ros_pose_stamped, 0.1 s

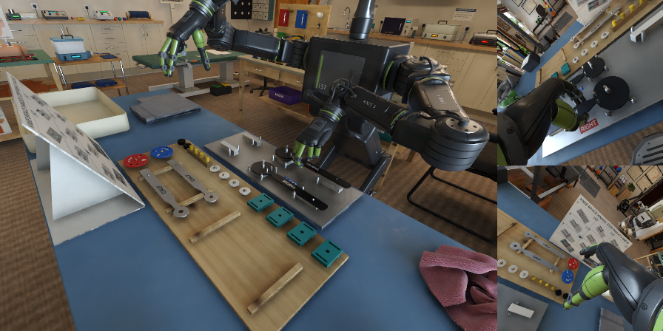R 564 -174 287, 0 0 -100, 100 0 0, 96, tips 15 -12 123, 23 106 124, 6 106 125, -10 40 66, -21 39 60. L 350 96 49, 3 0 -100, -100 -1 -3, 21, tips 15 -29 124, 23 -65 125, 7 -65 125, -10 -43 56, -22 -42 51. Base. Camera 905 456 440, -57 -62 -55, -76 65 4
right_pose: {position: {x: 0.5641, y: -0.1736, z: 0.2867}, orientation: {x: -0.707, y: -0.707, z: 0.001, w: 0.001}}
right_gripper: {position: 0.0960}
right_thumb: {thumb_x: 0.0150, thumb_y: -0.0123, thumb_z: 0.1230}
right_index: {index_x: 0.0232, index_y: 0.1055, index_z: 0.1243}
right_middle: {middle_x: 0.0061, middle_y: 0.1063, middle_z: 0.1253}
right_ring: {ring_x: -0.0098, ring_y: 0.0405, ring_z: 0.0663}
right_little: {little_x: -0.0211, little_y: 0.0390, little_z: 0.0599}
left_pose: {position: {x: 0.3498, y: 0.0960, z: 0.0488}, orientation: {x: -0.710, y: 0.704, z: -0.009, w: 0.009}}
left_gripper: {position: 0.0215}
left_thumb: {thumb_x: 0.0154, thumb_y: -0.0287, thumb_z: 0.1238}
left_index: {index_x: 0.0231, index_y: -0.0650, index_z: 0.1249}
left_middle: {middle_x: 0.0066, middle_y: -0.0653, middle_z: 0.1248}
left_ring: {ring_x: -0.0101, ring_y: -0.0433, ring_z: 0.0558}
left_little: {little_x: -0.0219, little_y: -0.0419, little_z: 0.0509}
base: {forward: 0.0000, left: 0.0000, turn_left: 0.000}

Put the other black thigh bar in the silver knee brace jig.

right_pose: {position: {x: 0.5641, y: -0.1737, z: 0.2867}, orientation: {x: -0.707, y: -0.707, z: 0.001, w: 0.000}}
right_thumb: {thumb_x: 0.0149, thumb_y: -0.0120, thumb_z: 0.1231}
right_index: {index_x: 0.0226, index_y: 0.1056, index_z: 0.1243}
right_middle: {middle_x: 0.0054, middle_y: 0.1063, middle_z: 0.1253}
right_ring: {ring_x: -0.0098, ring_y: 0.0405, ring_z: 0.0662}
right_little: {little_x: -0.0205, little_y: 0.0383, little_z: 0.0604}
left_pose: {position: {x: 0.3498, y: 0.0960, z: 0.0439}, orientation: {x: -0.708, y: 0.706, z: -0.013, w: 0.007}}
left_gripper: {position: 0.0066}
left_thumb: {thumb_x: 0.0163, thumb_y: -0.0410, thumb_z: 0.1206}
left_index: {index_x: 0.0228, index_y: -0.0587, index_z: 0.1232}
left_middle: {middle_x: 0.0063, middle_y: -0.0595, middle_z: 0.1228}
left_ring: {ring_x: -0.0102, ring_y: -0.0436, ring_z: 0.0556}
left_little: {little_x: -0.0212, little_y: -0.0410, little_z: 0.0515}
